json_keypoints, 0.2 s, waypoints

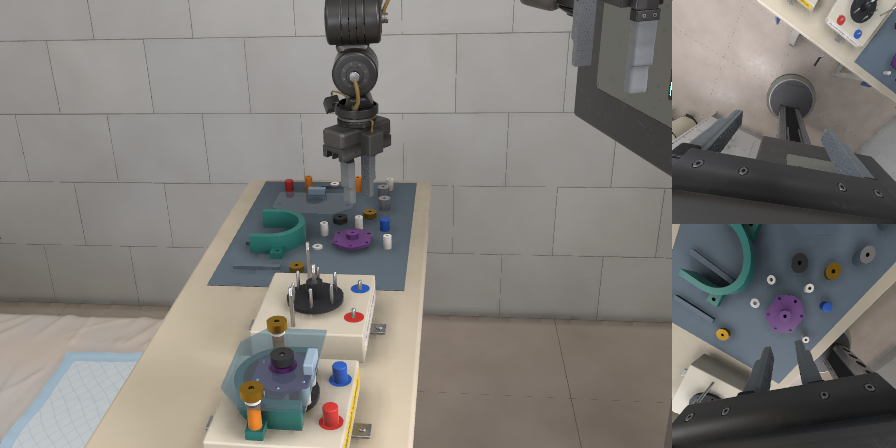R 451 -284 109, 1 0 -100, -85 -53 -1, 31. L 256 142 403, 0 0 -100, 0 -100 0, 110. Base. Camera 684 932 623, -14 -90 -42, -98 18 -4
{"right": {"points": [450.1, -283.9, 228.9, 472.6, -270.3, 109.1, 429.7, -297.2, 108.7]}, "left": {"points": [255.6, 142.5, 523.0, 255.5, 77.3, 403.1, 255.5, 207.3, 402.9]}, "base": [0.0, 0.0, 0.000]}

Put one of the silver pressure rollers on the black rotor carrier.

{"right": {"points": [425.9, -332.9, 214.8, 449.2, -323.3, 94.8, 403.0, -344.0, 94.9]}, "left": {"points": [255.6, 142.1, 523.0, 255.6, 77.1, 403.0, 255.6, 207.1, 402.9]}, "base": [-0.1, 0.0, 0.000]}
